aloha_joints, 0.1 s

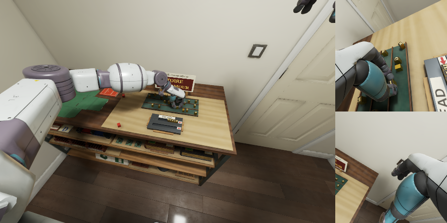R joints 113 56 -55 108 -102 105 -134, 631 -289 583, 0 0 -100, 100 0 0, 119, tips 21 -14 152, 30 130 154, 6 130 155. L joints 95 40 -98 88 100 -41 -29, 741 69 47, 0 -1 -100, -36 93 -1, 2, tips 22 -43 153, 24 -75 154, 8 -54 90. Torso joints 531. Base. Head 12 47. Camera 153 16 626, 66 14 -74, 20 -98 0
[1.651, 0.690, -1.708, 1.533, 1.748, -0.713, -0.506, 0.01, 0.022, -0.043, 0.153, 0.024, -0.075, 0.154, 0.008, -0.054, 0.090, 1.981, 0.981, -0.955, 1.890, -1.775, 1.827, -2.346, 1.00, 0.021, -0.014, 0.152, 0.030, 0.130, 0.154, 0.006, 0.130, 0.155, 0.531, 0.000, 0.000, 0.000, 0.203, 0.826]

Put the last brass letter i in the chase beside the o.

[1.661, 0.695, -1.702, 1.543, 1.747, -0.724, -0.497, 0.00, 0.022, -0.053, 0.150, 0.026, -0.066, 0.152, 0.008, -0.054, 0.086, 1.980, 0.982, -0.955, 1.890, -1.774, 1.827, -2.345, 1.00, 0.021, -0.014, 0.152, 0.030, 0.130, 0.154, 0.006, 0.130, 0.155, 0.531, 0.000, 0.000, 0.000, 0.203, 0.826]
